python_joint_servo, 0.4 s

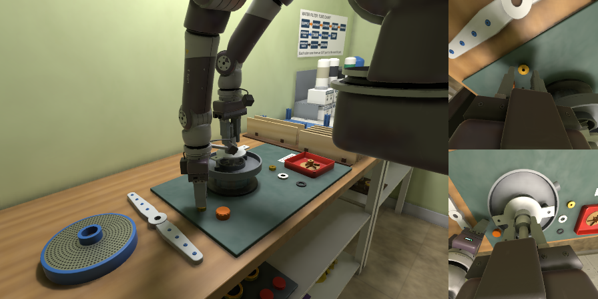R joints -24 55 19 68 -1 38 24, 509 5 1026, 0 -1 -100, 0 -100 1, 31. L joints -3 56 37 71 -1 16 54, 458 168 913, -1 1 -100, 76 -65 -1, 36. Torso joints 917. Base. Camera -6 497 1266, 69 -62 -36, -68 -74 -3
right.servo_j([-0.412, 0.961, 0.326, 1.189, -0.013, 0.664, 0.420])
right.gripper.move(0.031)
left.servo_j([-0.056, 0.971, 0.641, 1.247, -0.019, 0.285, 0.941])
left.gripper.move(0.036)
torso.move(0.917)
base.move(0.000, 0.000, 0.000)

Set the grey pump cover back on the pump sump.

right.servo_j([-0.413, 0.989, 0.328, 1.171, -0.013, 0.652, 0.421])
right.gripper.move(0.021)
left.servo_j([-0.056, 0.972, 0.641, 1.246, -0.018, 0.285, 0.940])
